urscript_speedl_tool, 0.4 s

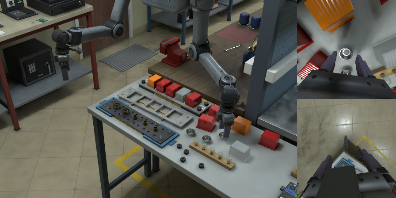R -448 946 1642, 0 100 0, -13 0 99, 94. L 357 1110 1349, 0 100 0, 11 0 -99, 59. Base. Camera 1154, -1 56 83, 100 1 0

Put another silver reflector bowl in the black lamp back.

speedl(in_tool([0.000, 0.000, 0.000, 0.00, 0.00, 0.00]), a=5) # right
rq_move(0) # right
speedl(in_tool([0.001, 0.001, 0.051, 0.00, 0.00, 0.00]), a=5) # left
rq_move(96) # left
set_base([0.000, 0.000, 0.000])
